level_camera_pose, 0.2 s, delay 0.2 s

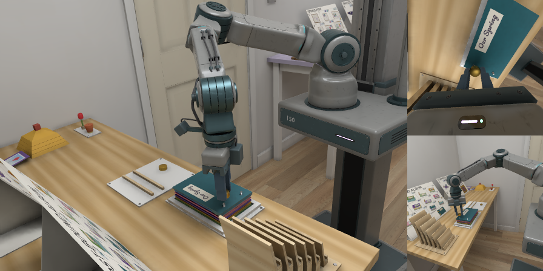R 7 427 638, 1 100 0, 33 -1 94, 24. Base. Camera 515, -4 41 91, 100 9 0
R502607410501600500533499594024 B500500500

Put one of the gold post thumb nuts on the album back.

R501611409500600500532500595000
